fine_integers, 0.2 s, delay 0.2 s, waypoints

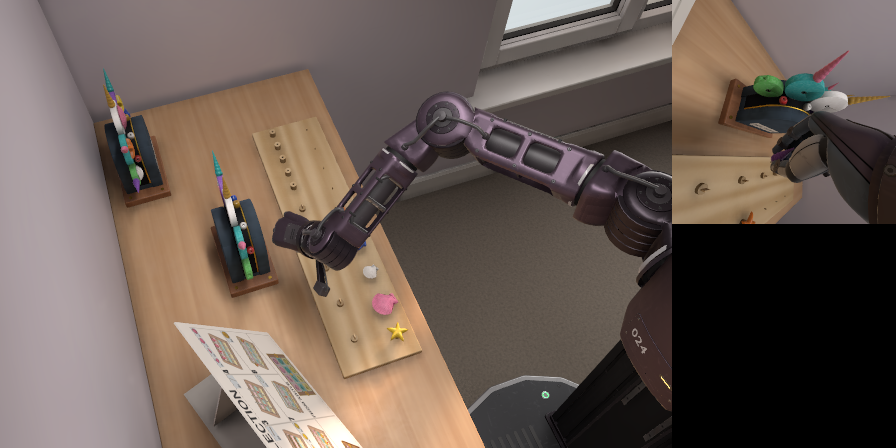R 487 -476 135, -31 -43 -85, 80 -60 0, 5, tips 12 30 105, 20 48 106, 5 46 105, -9 36 47, -19 35 43. Base. Camera 637 169 1215, -18 -51 -84, -94 33 0
48663,-47601,13510,25052,12551,-7108,451,1219,3011,10451,1996,4830,10596,477,4614,10480,-894,3572,4698,-1864,3496,4306,0,0,0

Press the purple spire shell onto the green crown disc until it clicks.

51661,-45063,13905,21873,14357,-8585,0,1364,3982,10175,1816,4020,10302,483,4466,10401,-814,3596,4757,-1815,3506,4393,4,-34,0
